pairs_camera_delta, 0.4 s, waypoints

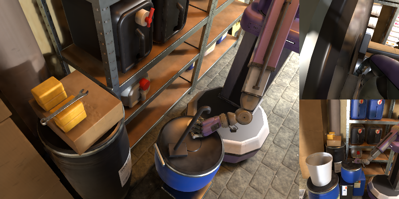R 201 125 1082, -70 -13 70, -62 61 -50, 29, tips 15 12 113, 16 79 107, 7 33 70, -8 29 64, -17 31 57. Camera 1594, 2 -63 -78

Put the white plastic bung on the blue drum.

position x=+0 y=-2 z=-3 rotation rx=-0.2 ry=-0.3 rz=-0.4 grip=+2 thumb thumb_x=+0 thumb_y=-2 thumb_z=+3 index index_x=-1 index_y=+2 index_z=+3 middle middle_x=+0 middle_y=+0 middle_z=+0 ring ring_x=-1 ring_y=+0 ring_z=-1 little little_x=+1 little_y=+0 little_z=+1
